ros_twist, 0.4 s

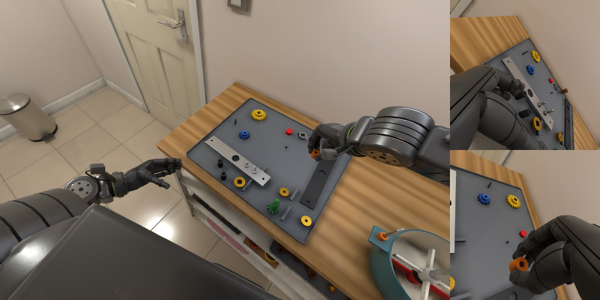R 469 -53 188, 0 0 -100, 86 51 0, 10, tips 13 26 104, 21 49 105, 5 48 105, -8 34 48, -18 34 43. L 300 270 124, 29 -96 -3, -89 -28 36, 81, tips 13 10 103, 18 -89 104, 3 -90 105, -11 -90 102, -24 -88 86. Base. Camera 120 39 587, 53 24 -81, 41 -91 1

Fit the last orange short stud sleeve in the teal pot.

right_twist: {linear: {x: 0.000, y: -0.006, z: 0.000}, angular: {x: 0.00, y: 0.00, z: -0.01}}
right_gripper: {position: 0.000}
right_thumb: {thumb_x: 0.000, thumb_y: 0.000, thumb_z: 0.000}
right_index: {index_x: 0.000, index_y: 0.000, index_z: 0.000}
right_middle: {middle_x: 0.000, middle_y: 0.000, middle_z: 0.000}
right_ring: {ring_x: 0.000, ring_y: 0.000, ring_z: 0.000}
right_little: {little_x: 0.000, little_y: 0.000, little_z: 0.000}
left_twist: {linear: {x: 0.000, y: -0.006, z: 0.002}, angular: {x: 0.00, y: 0.00, z: 0.00}}
left_gripper: {position: 0.081}
left_thumb: {thumb_x: 0.000, thumb_y: 0.000, thumb_z: 0.000}
left_index: {index_x: 0.000, index_y: 0.000, index_z: 0.000}
left_middle: {middle_x: 0.000, middle_y: 0.000, middle_z: 0.000}
left_ring: {ring_x: 0.000, ring_y: 0.000, ring_z: 0.000}
left_little: {little_x: 0.000, little_y: 0.000, little_z: 0.000}
cmd_vel: {linear: {x: -0.062, y: -0.197}, angular: {z: -0.165}}
